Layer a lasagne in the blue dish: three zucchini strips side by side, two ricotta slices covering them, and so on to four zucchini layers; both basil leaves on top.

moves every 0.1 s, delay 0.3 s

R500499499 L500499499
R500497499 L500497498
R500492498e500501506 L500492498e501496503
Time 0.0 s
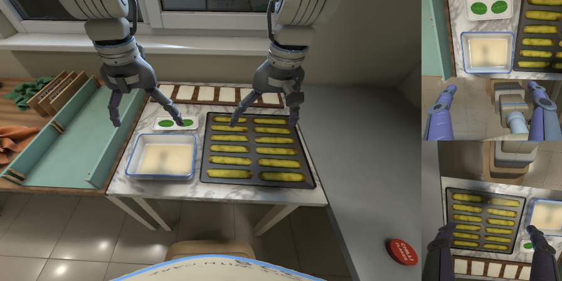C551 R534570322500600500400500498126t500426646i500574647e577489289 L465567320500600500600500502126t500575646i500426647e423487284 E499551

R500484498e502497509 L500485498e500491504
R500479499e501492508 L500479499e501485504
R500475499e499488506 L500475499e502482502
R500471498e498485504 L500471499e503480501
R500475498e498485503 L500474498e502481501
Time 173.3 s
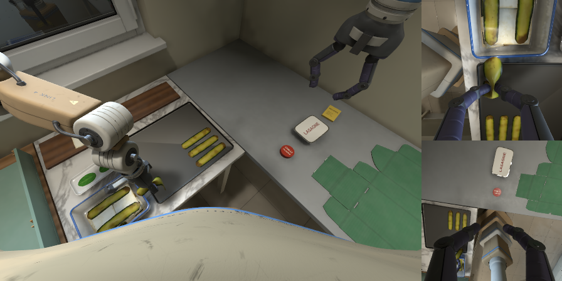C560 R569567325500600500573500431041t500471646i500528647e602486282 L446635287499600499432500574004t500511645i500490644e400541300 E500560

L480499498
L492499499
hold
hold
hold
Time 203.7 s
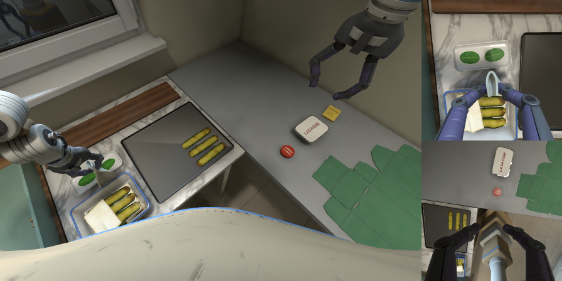C560 R569567325500600500573500431041t500471646i500528647e603486282 L403631298488599513575500566005t500514646i500493646e368538270 E500560

L507502492
L513505485e506503510
L517507481499500499500e506504511
L518507480499499498500e507506510
L519508479498500498500
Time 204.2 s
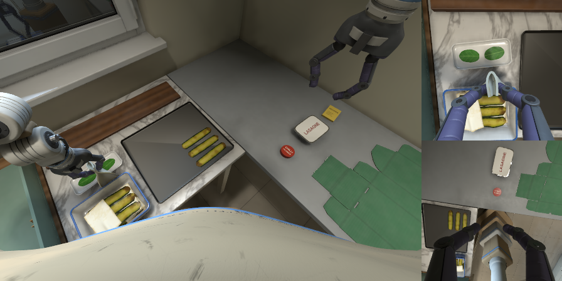C560 R569567325500600500573500431041t500471646i500528647e603486282 L405632296488598513575500566005t500514646i500493646e369538272 E500560

L519509478497500498500
L519509478497500497500
L519509478497500497500
L519509478498500498500
L519509478498500498500
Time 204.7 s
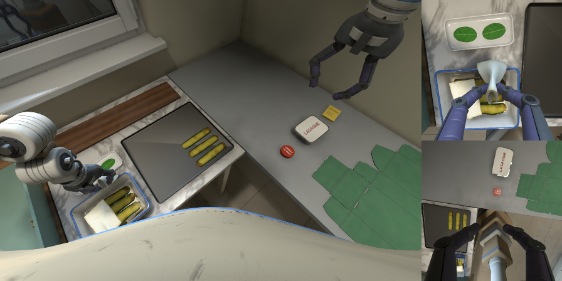C560 R569567325500600500573500431041t500471646i500528647e603486282 L415638285492599509575500566005t500514646i500492646e374543278 E500560

L519509478498500498500
L518509479498499498500
L516510483
L513511485499500499500
L508510490
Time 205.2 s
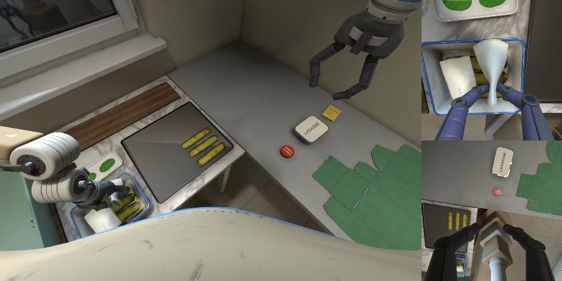C560 R569567325500600500573500431041t500471646i500528647e603486282 L425643274496600505574500567005t500514645i500492646e381552284 E500560

L504509494500500500500t500497499
L502504497t500501500i500499499
L501500498t500509500i500488500
Lt500514500i500481500
Lt500512501i500482501
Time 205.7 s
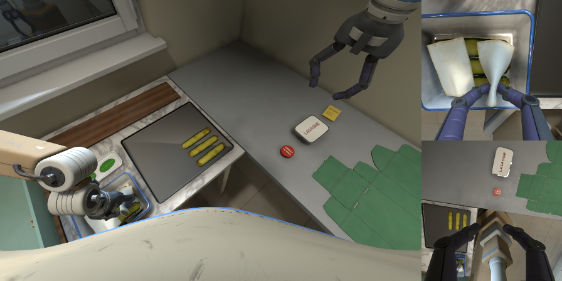C560 R569567325500600500573500431041t500471646i500528647e603486282 L429649269496600504574500567006t500514645i500492646e386558286 E500560

Lt500507500
hold
hold
hold
hold
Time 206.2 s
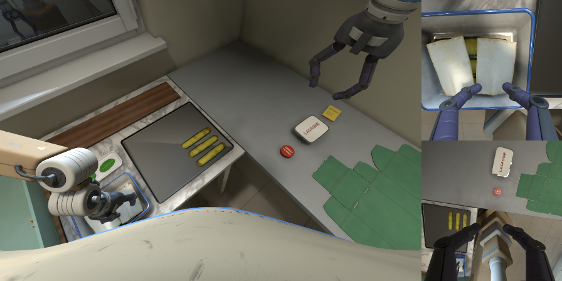C560 R569567325500600500573500431041t500471646i500528647e603486282 L429649269496600504574500567039t500529646i500473647e386558285 E500560

hold
L501489501495500498500
L502480505491499496500
L507478511490496495500
L513481518492491496500i500501500e502477509
L519487525496486499500t500497500i500506499
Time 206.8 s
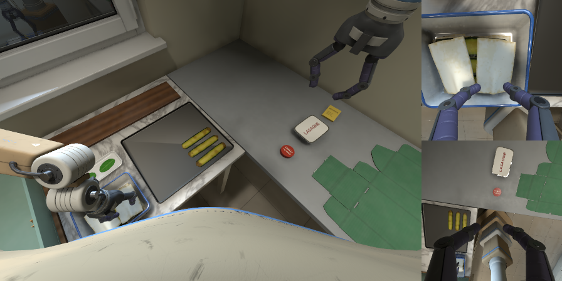C560 R569567325500600500573500431041t500471646i500528647e603486282 L429645270499600498574502567040t500529646i500472647e383554285 E500560

L522494529499483501500t500498501i500501500
L523498531501481501500t500497500i500505499
L522500531502481501500t500500501i500498500
L522501530502481501500t500501500
L523502530501481501500t500501500
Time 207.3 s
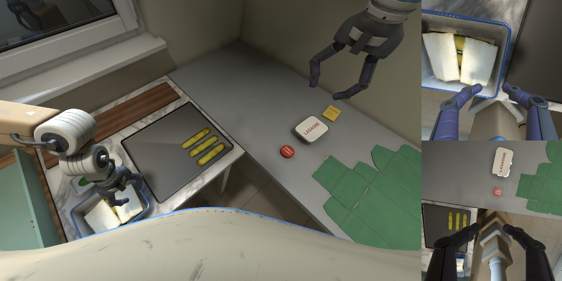C560 R569567325500600500573500431041t500471646i500528647e603486282 L438640284503600492554505584035t500527646i500475646e389547292 E500560

L523502531501481501500
L523501531502481500500
L522501530502482500500
L522501530502482500500
L522501531502481500500
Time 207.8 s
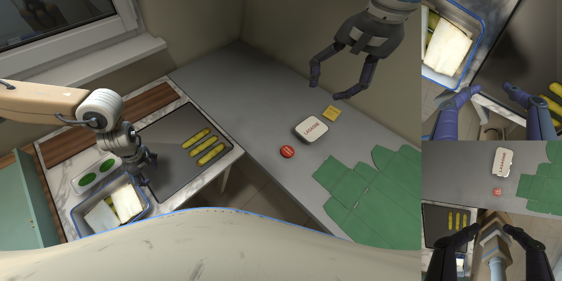C560 R569567325500600500573500431041t500471646i500528647e603486282 L451641301504600495522504598037t500527646i500474646e401548299 E500560

L521501530502481500500
L522501530502481500500
L522501530502481500500
L522501531502481500500
L522501531502481500500
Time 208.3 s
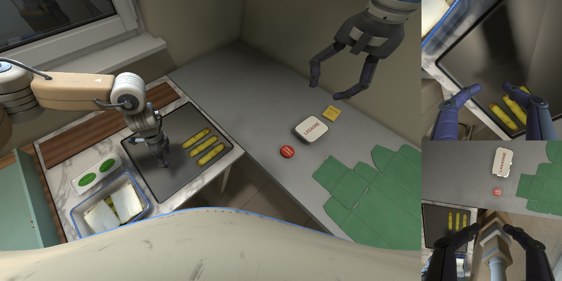C560 R569567325500600500573500431041t500471646i500528647e603486282 L462643318504600498487502599037t500527646i500473646e414550304 E500560

L522502530502482499500
L521503529502482499500
L520507529502481499500
L518512526502482500500
L512516518502487500500
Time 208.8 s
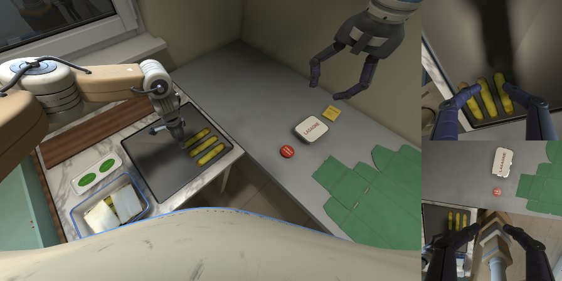C560 R569567325500600500573500431041t500471646i500528647e603486281 L475645335505600501453501588037t500527646i500473646e432552305 E500560

L505517508502493500500
L500511502
hold
hold
hold
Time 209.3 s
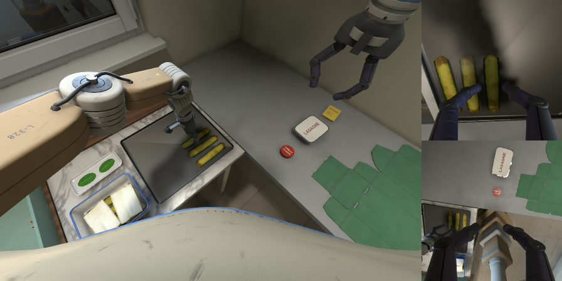C560 R569567325500600500573500431041t500471646i500528647e602486281 L480652344505600504437500577037t500527646i500473646e450557301 E500560

hold
hold
L498504497500499499500
L497510496
L498512496
L498511497
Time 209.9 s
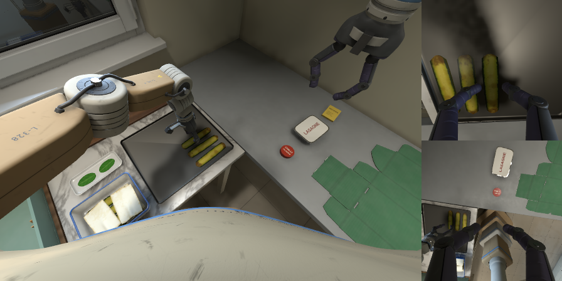C560 R569567325500600500573500431041t500471646i500528647e603486281 L480653344505600504436500577037t500527646i500473646e451557301 E500560

L498508497e510507493
L499504497e504503497
Le503502497
L498499497
hold
